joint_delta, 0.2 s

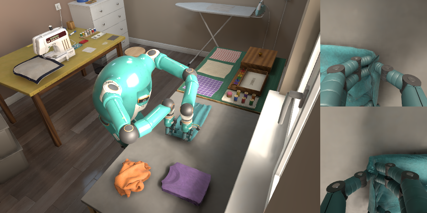R joints 94 61 -68 126 -96 84 170, 397 -112 34, 0 8 -100, -9 99 8, 0, tips 0 -8 142, 12 9 145, -12 8 145. L joints 115 15 -81 65 -91 88 -16, 509 -106 34, 1 7 -100, -1 -100 -7, 2, tips 0 8 142, 12 -10 145, -12 -11 145. Torso joints 390. Base. Camera 899 -1007 1066, -42 66 -62, 86 50 -5

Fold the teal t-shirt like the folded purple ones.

R515492505497516516508500t500513493i500487494m500488495 L504517508520505502504498t500486494i500513495m500514494 B500500500
